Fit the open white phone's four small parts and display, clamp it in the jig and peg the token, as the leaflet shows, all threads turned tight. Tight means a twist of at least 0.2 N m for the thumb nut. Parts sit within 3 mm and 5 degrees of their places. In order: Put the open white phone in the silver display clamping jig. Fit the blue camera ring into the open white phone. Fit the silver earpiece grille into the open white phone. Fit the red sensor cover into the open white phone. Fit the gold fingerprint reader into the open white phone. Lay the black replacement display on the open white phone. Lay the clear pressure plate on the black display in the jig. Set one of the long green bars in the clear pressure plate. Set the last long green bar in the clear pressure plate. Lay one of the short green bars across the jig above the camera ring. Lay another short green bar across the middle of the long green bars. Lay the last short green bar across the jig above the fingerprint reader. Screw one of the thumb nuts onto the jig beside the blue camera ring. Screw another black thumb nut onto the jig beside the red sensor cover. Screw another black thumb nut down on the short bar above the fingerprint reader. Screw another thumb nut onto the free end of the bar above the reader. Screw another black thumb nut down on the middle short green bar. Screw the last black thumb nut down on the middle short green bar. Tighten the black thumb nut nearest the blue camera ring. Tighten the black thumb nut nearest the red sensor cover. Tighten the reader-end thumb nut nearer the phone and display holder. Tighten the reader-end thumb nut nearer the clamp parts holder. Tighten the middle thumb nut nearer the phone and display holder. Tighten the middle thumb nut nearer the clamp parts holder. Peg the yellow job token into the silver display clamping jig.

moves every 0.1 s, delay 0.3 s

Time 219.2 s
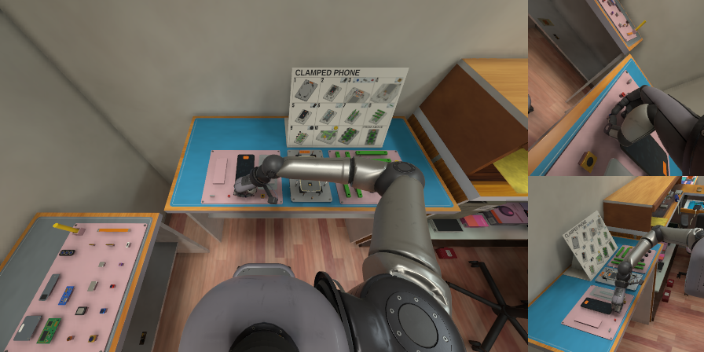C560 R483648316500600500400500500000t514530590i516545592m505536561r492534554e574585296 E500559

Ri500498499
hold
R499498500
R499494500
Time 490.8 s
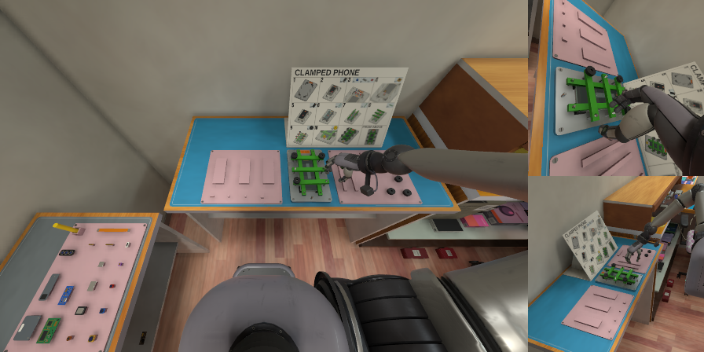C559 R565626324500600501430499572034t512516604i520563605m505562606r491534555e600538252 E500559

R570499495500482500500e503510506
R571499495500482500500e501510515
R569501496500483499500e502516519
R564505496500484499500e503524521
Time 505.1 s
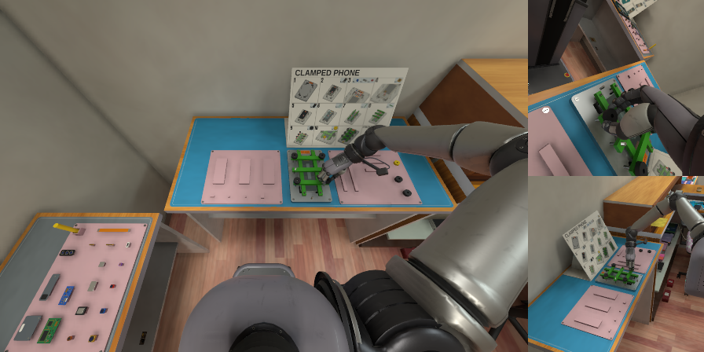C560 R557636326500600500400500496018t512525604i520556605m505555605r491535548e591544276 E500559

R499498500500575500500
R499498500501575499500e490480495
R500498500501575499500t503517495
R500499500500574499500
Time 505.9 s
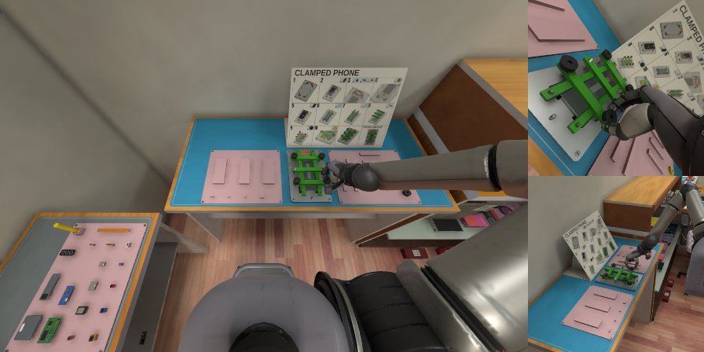C559 R557636327499600500507500600018t512523604i520554605m505554605r491536547e588533270 E500559

R500499500500446500500t500497500i500503500m500503500
R500499499500436500500t500497500i500504500m500504500
R499499499500434500500m500504500
R499500499500433499500
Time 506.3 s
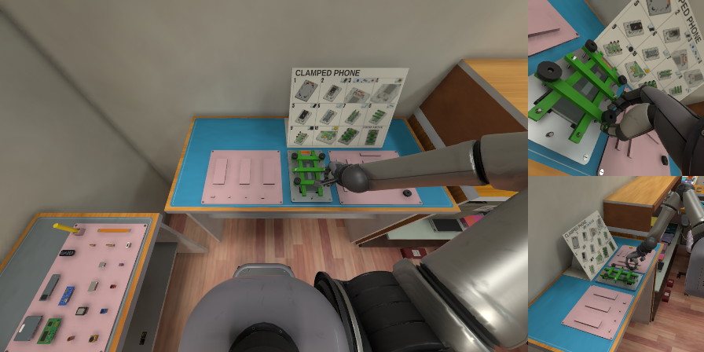C559 R557636327500600500499500600023t512520604i520556605m505555605r491536547e588532269 E500559

R500500498500434499500i500502500m500502500r500499502e510518503
R500500498500434500500r500499504
R500500498500434500500m500501500r500499504
R500500498499434500500m500501500r500499505
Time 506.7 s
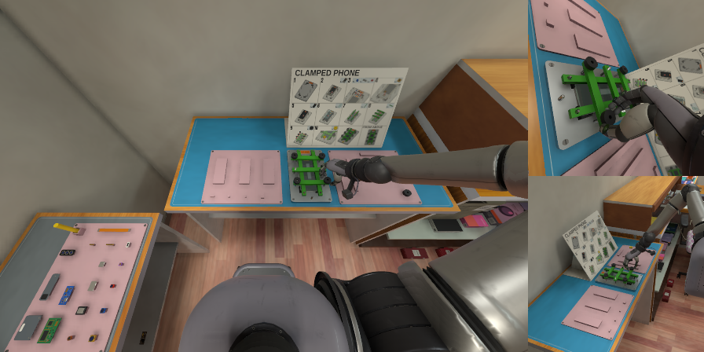C559 R557636327500600500431500573028t512518604i520559605m505559605r491536547e593536266 E500559

R500499498499434500500r500499504e487519533
R499499499499434500500t501500500r500499504
R498499499499434500500
R498499499499434500500
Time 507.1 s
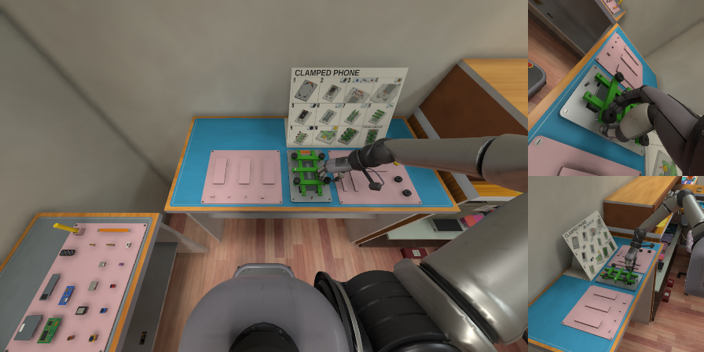C560 R558636327501600501400501507030t512518604i520560605m505560605r491534553e592543274 E500559

R498499499499434500500
R498499499499434500500t500505500i500495500m500496500
R498499499500434500500
R498499499500445500500t500505500i500495500m500496500
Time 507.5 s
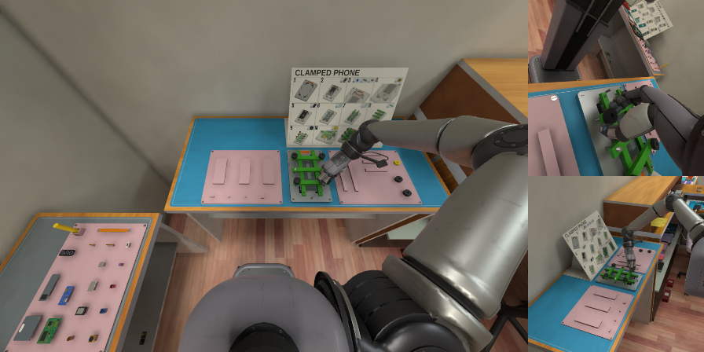C560 R558636326500600500428500431030t513518604i520560605m505560605r491534555e583547286 E500559

R499499499500465500500t500504500i500495500m500496500
Rt500499500i500499500m500496500
Rt500502499i499497499m500499500
Rt500509498i499495498m500498499r500500498
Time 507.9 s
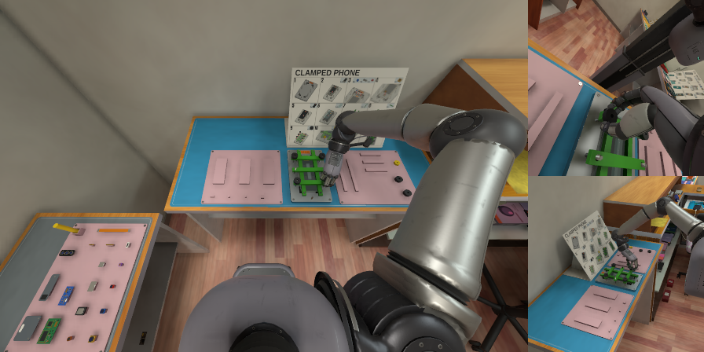C560 R558636326500600500474500403021t513522605i520556606m505556605r491534555e575548293 E500559

Rt501515496i499492498m500495498
R499499500500504500500t502517495i499491497m500493497r500500497
R499499499500523500500
R500499499500546500500t501513496r500500498
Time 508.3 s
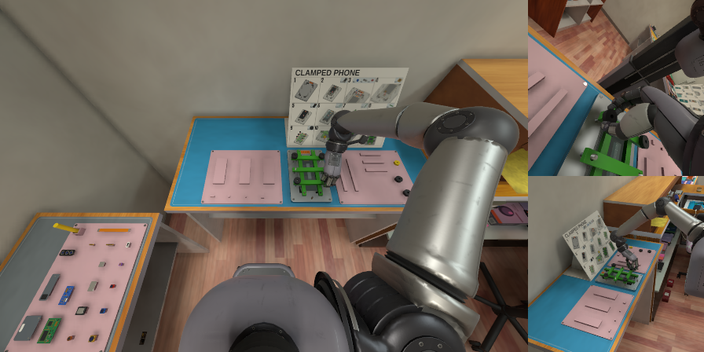C560 R558636326500600500479500402019t513524604i520555605m505555605r491534554e574548293 E500559

R500499499500563500500t501511497i499493498m500495498r500500498
R500499499500571500500t502511497r500500498
R499499499500574500500t503513497i499492498m500494498r500500498
R499499500500575501500t504514496i498491498m500493497r500501498
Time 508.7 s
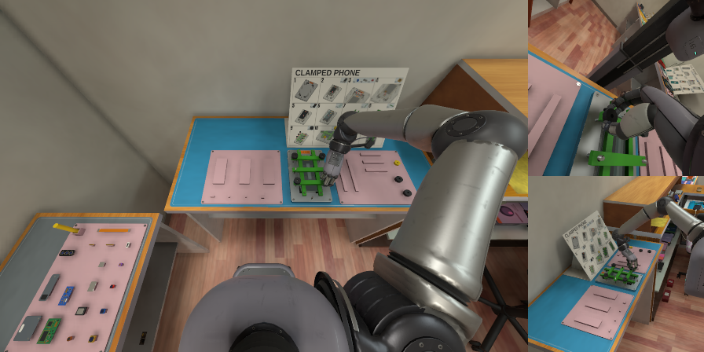C560 R558636326500600500443500418018t511524604i520555605m505555605r491534552e580548289 E500559

R499498500500575501500t504516495i498490497m500492497r500501498e528483457
R499498500500575501500r500501498
R499499500500575501500m499492497
R499499500500575501500r500501499
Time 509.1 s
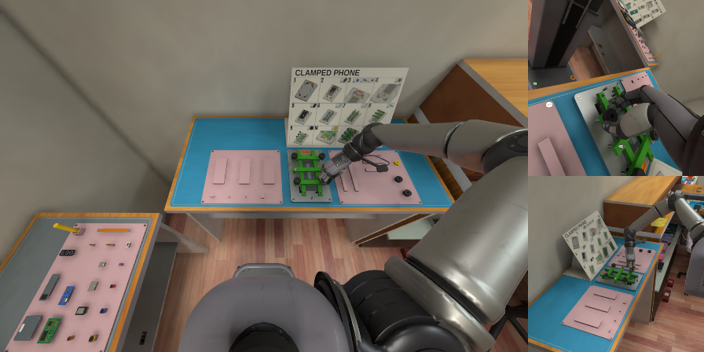C559 R557636326500600500400500496018t512525604i520555605m506555605r491535549e590545277 E500559

R499498500500575500500
R499498500500575500500
R499498500500575499500e486481501
R500498500501575499500
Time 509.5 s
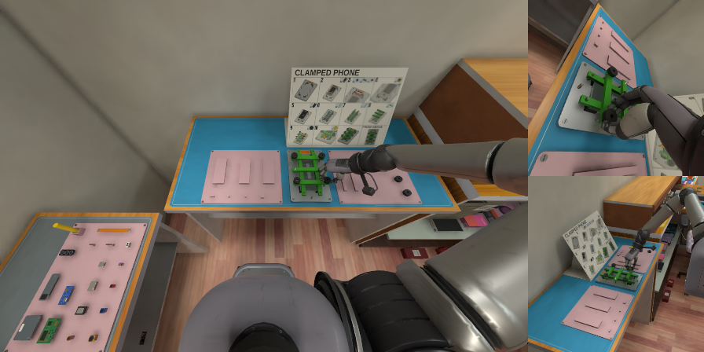C559 R557636326499600500423500564018t512524604i520554605m505554605r491535547e593537267 E500559

R500498500500574499500
R500499500500566499500t503513496i499494498m500496498
R500499500500528499500t501504499i500498499m500499499
R500498500501483499500t500499500i500501500m500501500
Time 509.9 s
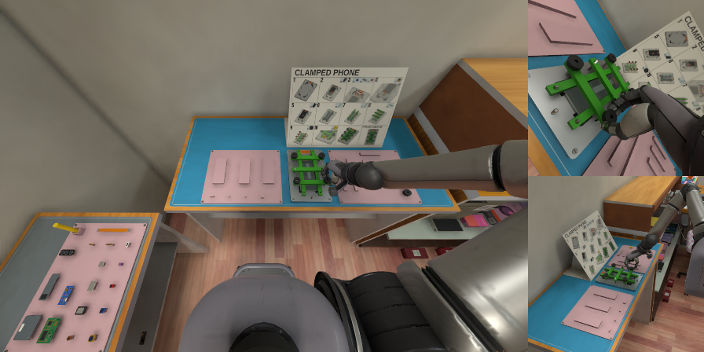C559 R557636327499600500497500600018t512523604i520554605m505554604r491536547e589533269 E500559

R500498500501448499500t500498500i500502500m500502500
R500498499501431500500t500497500i500503500m500503500
R500500498500426499500t499497500i500504500m500504500
R500501498500425499500
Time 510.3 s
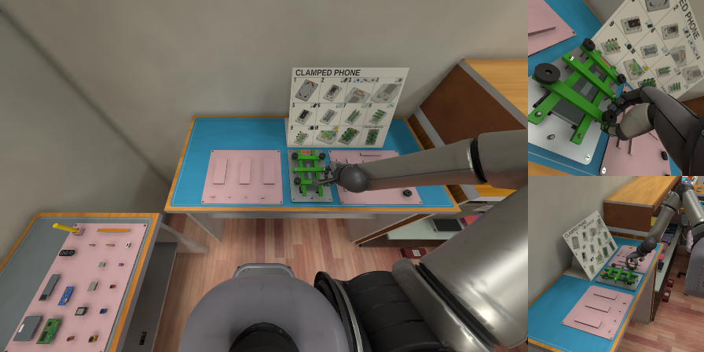C560 R558635327500600500503500600022t512520605i520555605m505555604r491536547e588532270 E500559

R501501498500425499500i500502500e512522505
R501501498499425499500i500502500m500501500r500499503
R501500498499425499500t501500500m500502501r500499504
R500499498499425500500r500499505
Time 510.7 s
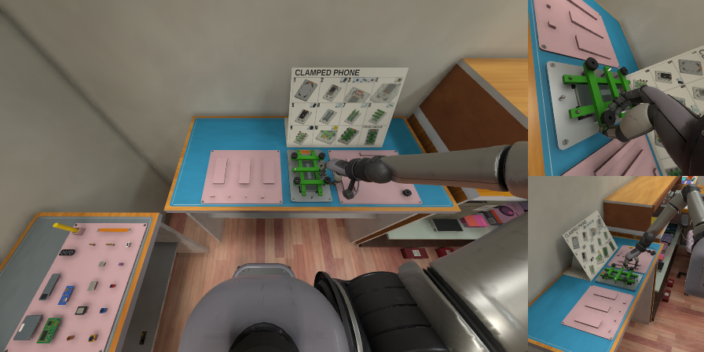C559 R557636327500600501428500570029t512518605i520559605m505559604r491536547e593537266 E500559

R499499499499426500500r500499505
R499499499499426500500
R498499499499426500500m501500500
R498499498499426501500t500505500i500496500m501496500r500500501
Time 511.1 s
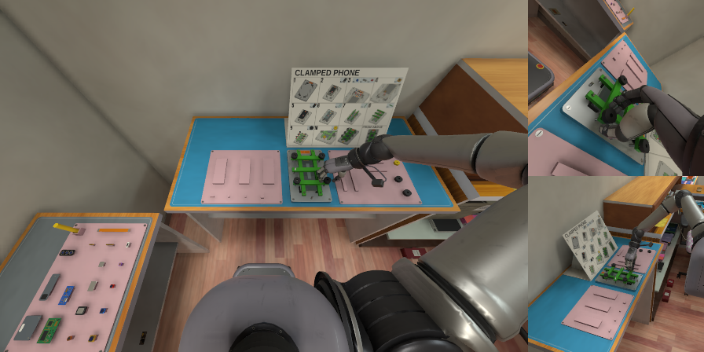C560 R558636327501600501401501483030t513518605i520560605m505560605r491534554e591544276 E500559

R498499498499426501500t500506500m500495500r500500501
R499499499499429500500i500496500m500495500
R499499499499449500500t500505500i500496500m500499500
R499499499500471500500t500499500i500496500
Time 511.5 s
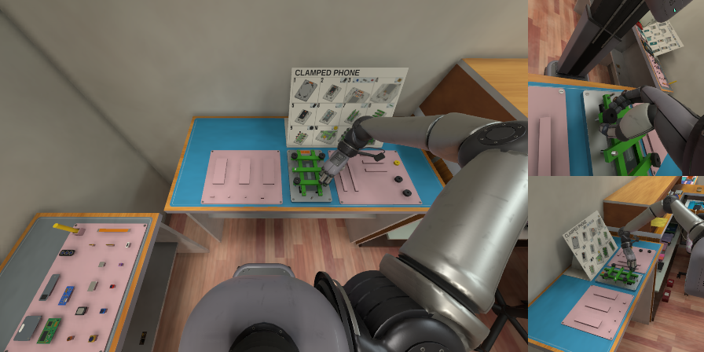C560 R558636326500600501438500422024t513521605i520558605m505558605r491534555e581549288 E500559

R499499499t500501499i499500500m500498499
Rt500508498i499497499m500495498r500500499
Rt501515496i499494498m500493498r500500497
Rt501515496i499493498m500493498
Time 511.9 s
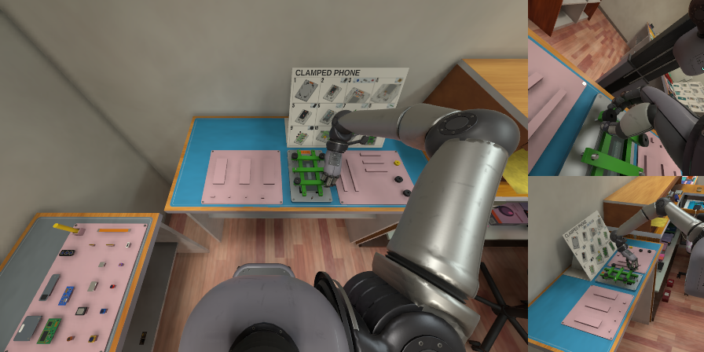C560 R558636326499600500479500402022t513522605i520556606m505556605r491534555e575549293 E500559

R499499499500513499500t501511497i500495499m500494498
R499499499500535500500r500500498
R500499499500556500500r500500498
R500499499500569500500r500500498
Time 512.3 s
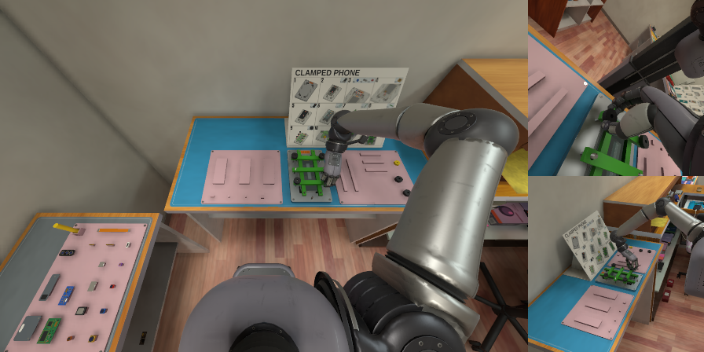C560 R558636326500600500477500403019t513524604i520555605m506555605r491534553e575549293 E500559

R500499499500573500500
R499499499500574500500t502512496i499494498m499493497r500500498e534488460
R499499499500575501500t503514496i498493498m499492497
R499499500500575501500t503515496i498492498m499491497r500501498
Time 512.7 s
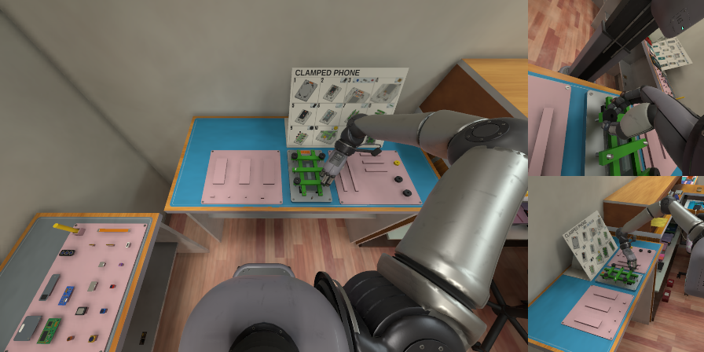C560 R558636326500600500421501438019t512524604i520555605m506556605r491534551e585548285 E500559

R499498500500575501500t503515495
R498498500500575501500m500492497r500501499
R498498500500575500500r500501499
R499498500500575500500
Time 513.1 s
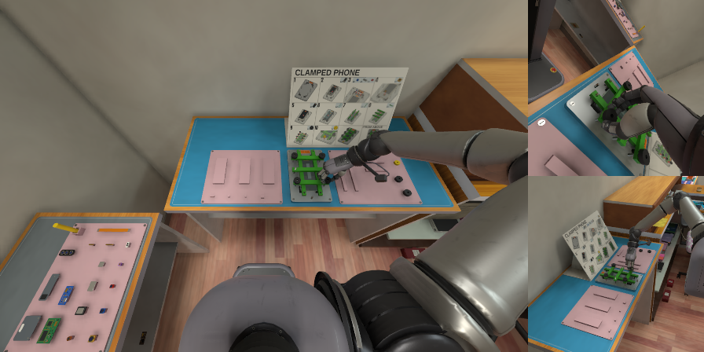C559 R557636326500600500401500517018t513525604i520555605m505555605r491535548e593543272 E500559

R500498500500574500500e484475499
R500498500501574499500e482481509
R500498500500574499500
R500499500500575498500
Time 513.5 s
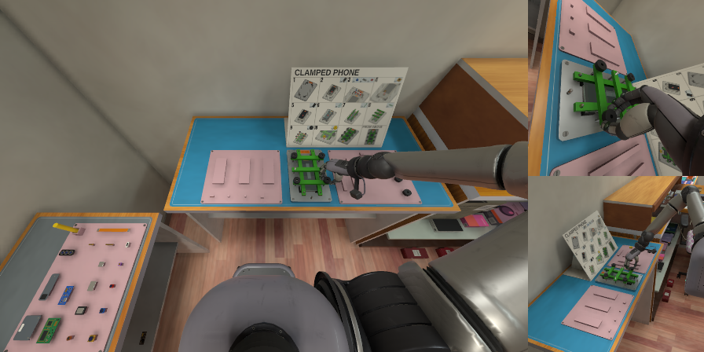C559 R557636326499600499447500585018t512523604i520554605m505554605r491536547e591534266 E500559

R500499500500562498500t501509498i500496499m500497499
R500500500500540498500t499500500i500499500m500500501e483500520
R500500500500506499500t500498500i500501500m500502500
R500500500500471500500t500498500i499503500m500503500
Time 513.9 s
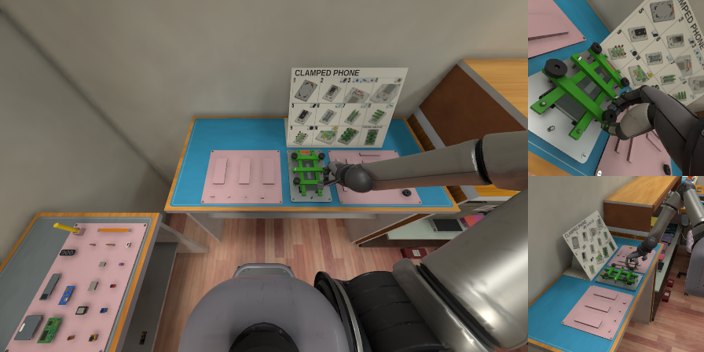C560 R558636326500600500532500595019t513523604i520554605m505554605r491536547e584531274 E500559

R500500500500446500500t501497500i500505500m500504500
R499499499501432500500t500497500i500504500m500504500
R499500498500427500500
R499500498500425500500
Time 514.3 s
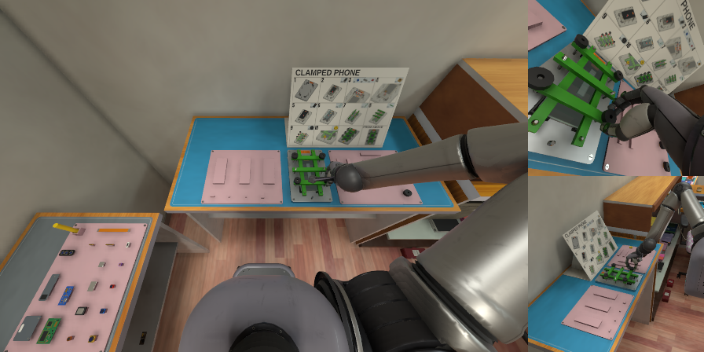C560 R558636327500600500513500599025t512520605i519557605m505557605r491536547e586531272 E500559

R500500498500425499500
R500500498500425499500i500501500r500499503e512526508
R501500497500426499500m500501500r500498505
R500500498499426500500r500498505
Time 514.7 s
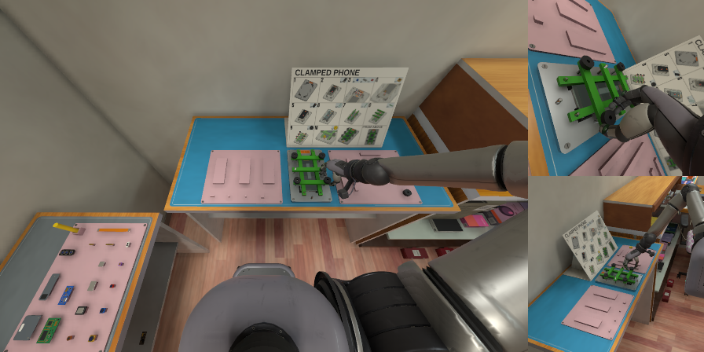C559 R557636327500600501436499577029t512518604i520560605m505560605r491536547e593536266 E500559

R500499498499426500500r500500505
R499499499499426500500r500500503
R499499499499425500500r500500502
R498499499499425500500r500500501
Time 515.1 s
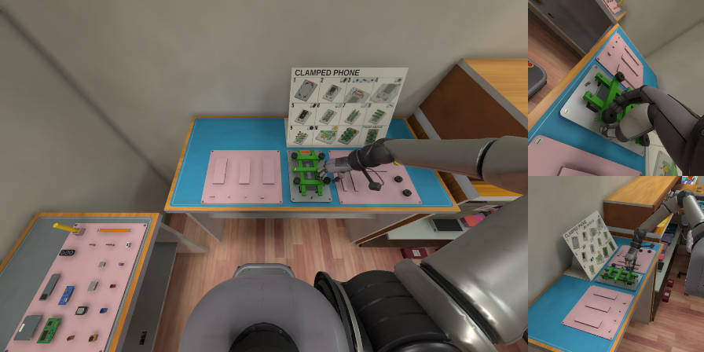C560 R558636327501600501400501504031t512518604i520560605m505560605r491533553e593544274 E500559

R498499498499426500500t500505500i500495500m500495500
R498499498499426500500
R498499499499438500500t500505500i500494500m500495500
R498499499499460500500t500505500i500494500m500499500
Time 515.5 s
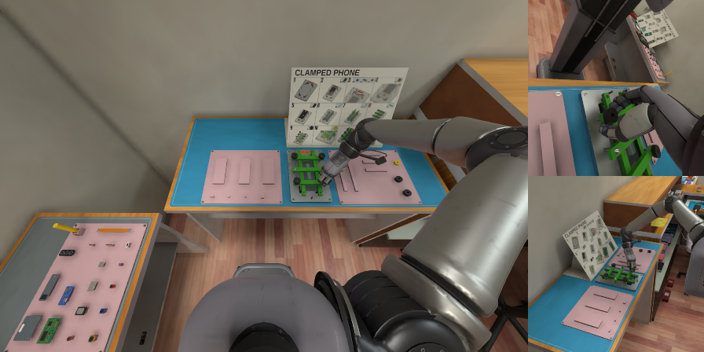C560 R558636326500600501438501422026t512520605i520558606m505558605r491534555e583549287 E500559

Rt500501500i500499500m500499500
Rt501506498i499496498m500497498r500500499
Rt501512496i499493497m500494497r500500497
Rt502517495i499491497m500492497
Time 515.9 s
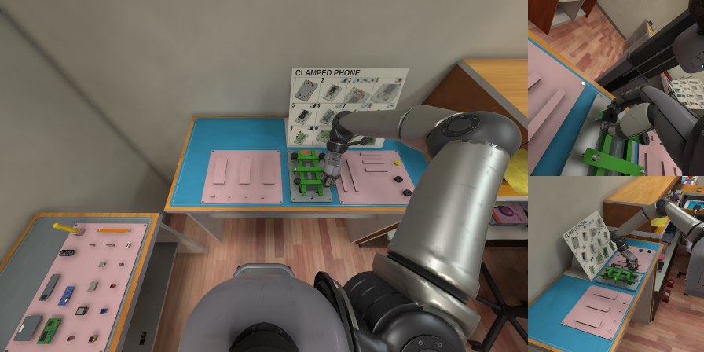C560 R558636326500600500478500403021t513522605i520556606m505556605r491534555e576550293 E500559

R499499499500504500500m500493498
R500499499500523500500i499491498r500500498
R500499499500546500500r500500498
R500499499500564500500r500500498
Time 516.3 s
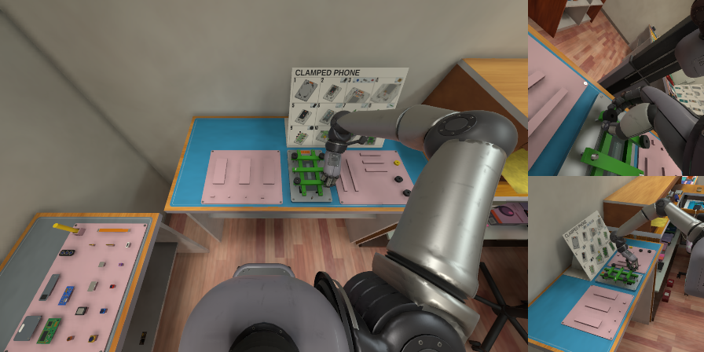C560 R558636326500600500478500402018t513524604i520555605m505554605r491534552e576550293 E500559

R500499499500572500500
R500498499500574500500r500501498
R499499499500575500500e533486458
R499499500500575500500
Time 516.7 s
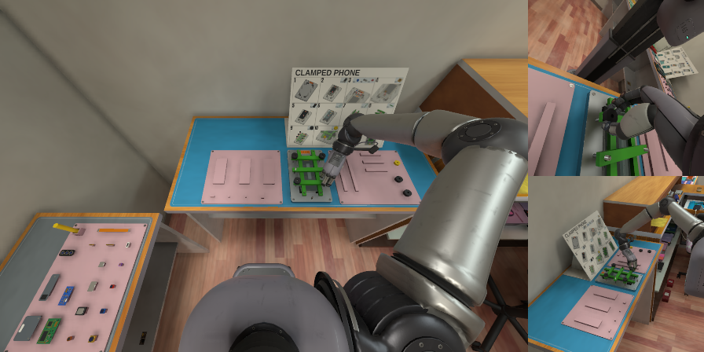C560 R558636326500600500428500430018t511524604i520555605m505555605r491534550e584549286 E500559

R499499500500576501500m500492497r500501498
R499498500500576501500
R499498500501575501500
R499498500501575500500
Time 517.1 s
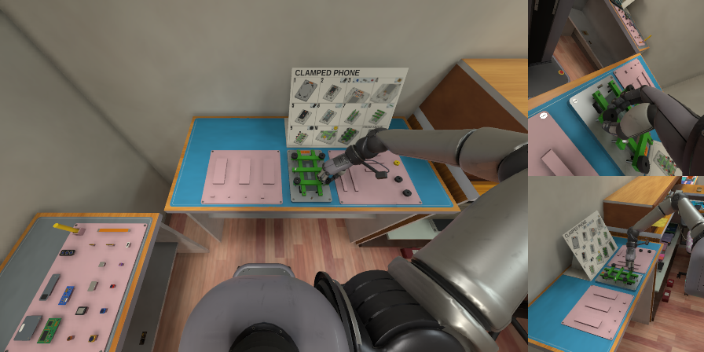C560 R557636326501600500400501507018t512525604i520555606m505555605r491535548e593545273 E500559

R499498500500575500500
R499498500500575500500e479475507
R500498500500574500500
R500498500500574499500t505517495m499494498r500501500
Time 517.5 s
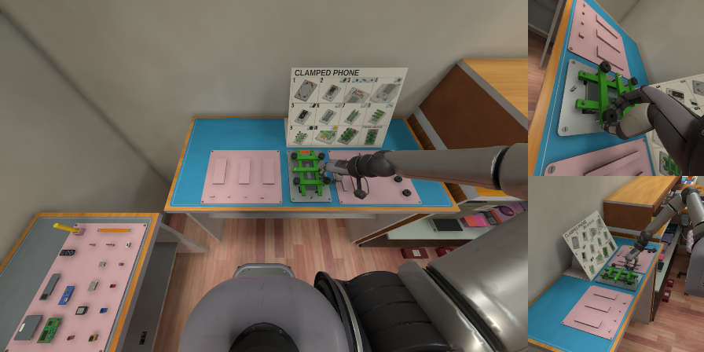C559 R557636327500600500439500579018t512524604i520554605m506554605r491536547e592536266 E500559

R500499500500567498500t504513496i499494498m499495498e470492530
R500499499500531498500t501504499i500498499m500499499r500500499
R499499500500488499500t499499500i500501500m501501500r500499500
R500498500500455500500t499498500i500502500m501502500
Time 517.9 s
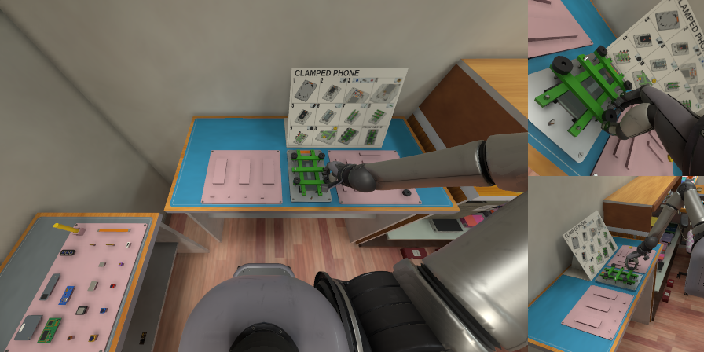C559 R557636326499600500516500599018t513523604i520554605m505554605r491536547e584531273 E500559

R500498499501439500500t499497500i500503500m500504500
R499499499501435500500t499497500i500504500m500505500
R499500499500434499500t500497500i500505500r500499504
R500501499500434499500
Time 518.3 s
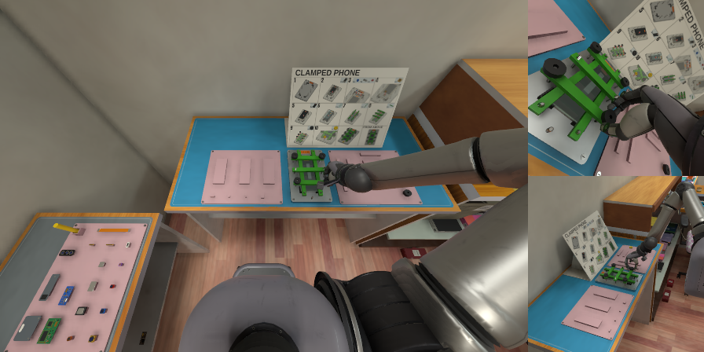C559 R557636327500600500490500599024t512520605i520556605m506556605r491535547e587531270 E500559

R500501498500433499500t501500500m500501500r500499505e514526503
R500500498499434500500r500499505
R500499498499434500500
R499499499499434500500
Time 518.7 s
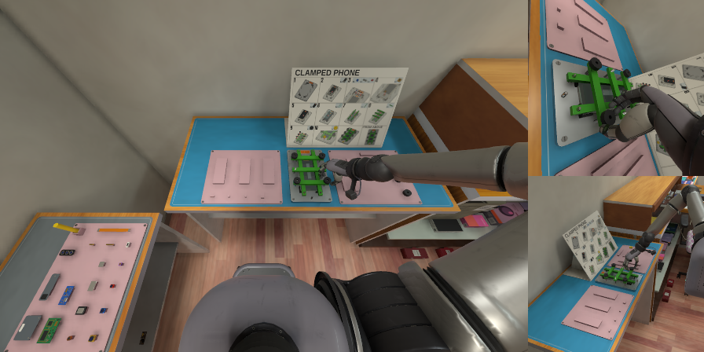C559 R557636327500600501425500566030t512518605i521561605m506560605r491534551e594538266 E500559

R499499499500434500500r500500501
R499499499500434500500
R499499498499434500500
R499499498499434500500
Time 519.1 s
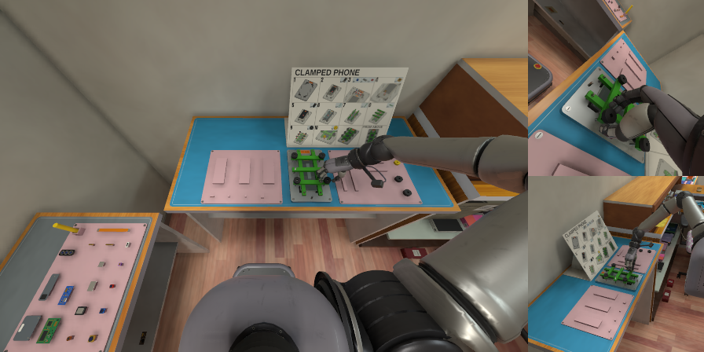C560 R557636327501600501400501498030t512518605i521561605m506560605r492533555e593545274 E500559

R498499499499434500500t500505500i499495500m500496500
R498499499499434500500t500506500
R498499499499437500500i500494500m500496500
R499499499499454500500t500505500i500494500
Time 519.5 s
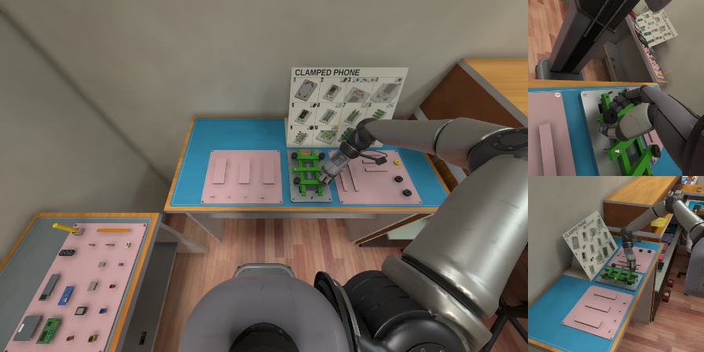C560 R558636326500600501428501431028t512519605i520560605m506559605r492533555e584549286 E500559

Rt500500499i500494500m500501500
Rt500504499i499498499m499499500
Rt501511497i499495498m499496499r500501499
Rt502518495i499492497m499492498r500500497
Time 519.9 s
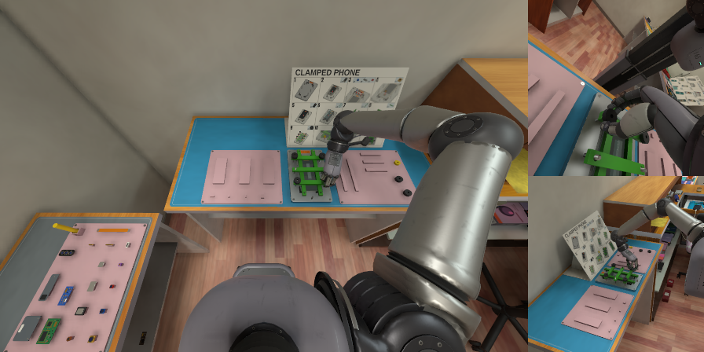C560 R558636326500600500477500403021t513522605i520555606m506557605r492533555e576550292 E500559

Rt502518494m500493497
R499499499501512500500i499490497m500492497r500500498
R499499499501535500500t502517495r500500498
R499499499501556500500t502511497i499493498m500495499r500500498
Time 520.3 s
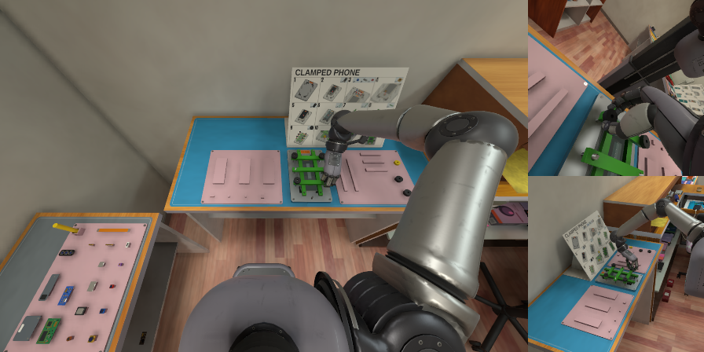C560 R558636326500600500479499402018t512524604i520555605m505555605r492534553e576550292 E500559

R499499499500569500500r500500498
R499499499500573500500t503513497m500495498r500500498
R499499499500574500500t503514496i498492498m500493498r500501498
R499499499500574501500t503516495i498491497m500493497r500501498
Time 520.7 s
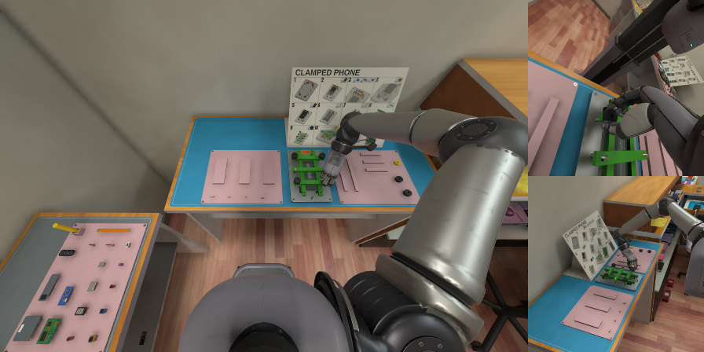C560 R558636326500600501435501424018t512524604i521555605m505555605r492534550e583549287 E500559

R499499500500575501500t503517495i498490497m500492497e526483456
R499499500500575501500r500501499
R499499500500575501500r500501499
R499499500500575501500
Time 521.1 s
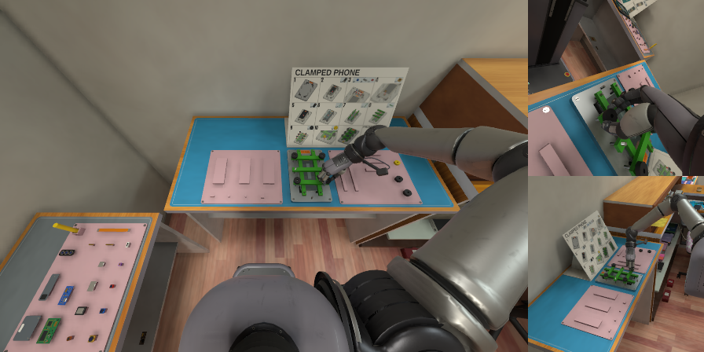C560 R558636326501600500400501496018t512524604i520555605m505555605r492535548e593546274 E500559

R499498500501575500500
R499498501500574500500
R500498501500574499500e472474515
R500499501500574499500
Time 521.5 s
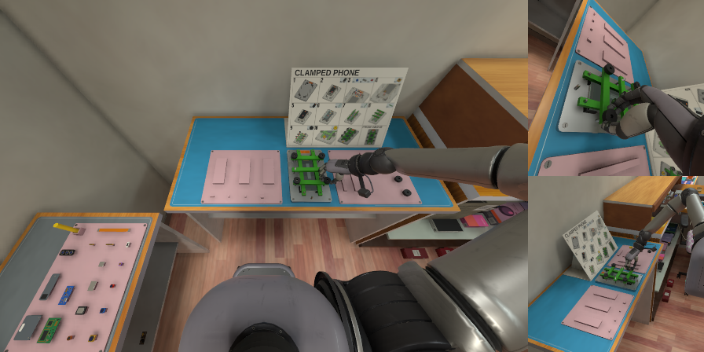C559 R557636326499600500431500572018t512524605i520554605m506554605r491536547e593537266 E500559

R500499500500575499500t505518494m499494497
R500499500500550498500t502509498i499496499m500497499
R500499500501505499500t499500500i500499500m501500500
R500499500501463499500t499498500i500501500m500502500
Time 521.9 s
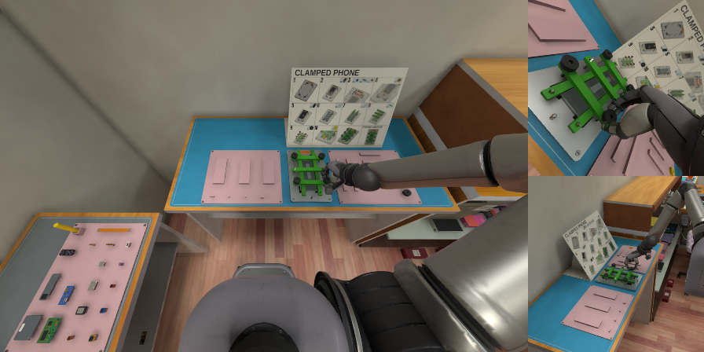C559 R557636327499600499507501600018t512523605i520554605m505554605r491536547e584530272 E500559

R500499500501438500500t500498500i500503500m500503500
R500499499500428499500t500498500i500504500m500504500
R499500499500425499500t500496499i500505500m500504500r500499502
R500500498500424499500m500503500r500499504e526530490
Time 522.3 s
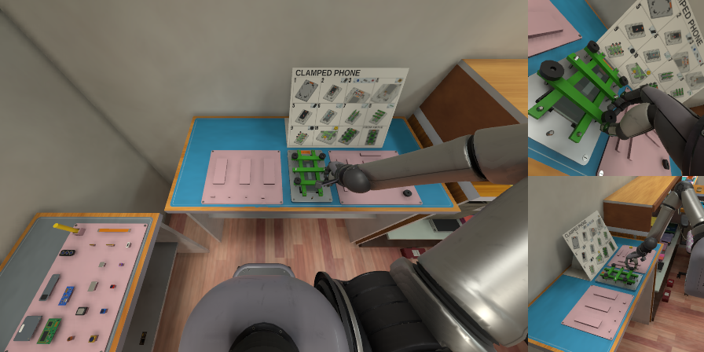C559 R557636327499600500493500600023t512520605i520555605m505556605r491536547e586531271 E500559

R501501498500425499500t500499499r500499504
R502500498500425500500r500499505
R501499499500426500500t501501500r500499504
R500499499499426500500r500500503
